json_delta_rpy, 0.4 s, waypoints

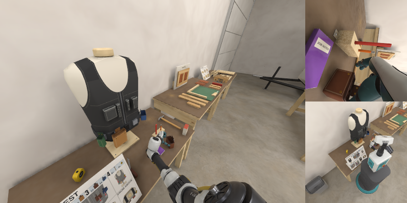R 484 -491 87, -25 -73 -64, 95 -32 0, 96, tips 15 -12 123, 24 105 124, 6 106 125, -10 40 66, -21 39 60. Base. Head -35 30. Camera 70 -55 816, 71 -50 -51, -57 -82 0

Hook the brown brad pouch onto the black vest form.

{"arm": {"position": {"x": -10.1, "y": -30.3, "z": -26.8}, "rotation": {"roll": 0.0, "pitch": -0.1, "yaw": 0.1}, "thumb": {"thumb_x": 0.1, "thumb_y": 0.0, "thumb_z": 0.0}, "middle": {"middle_x": 0.0, "middle_y": -0.3, "middle_z": 0.0}, "ring": {"ring_x": 0.0, "ring_y": 0.0, "ring_z": -0.2}, "little": {"little_x": 0.3, "little_y": 0.0, "little_z": 0.0}}, "base": {"forward": 0.0, "left": 0.1, "turn_left": 0.0}, "head": {"pan": -0.1, "tilt": 0.1}}
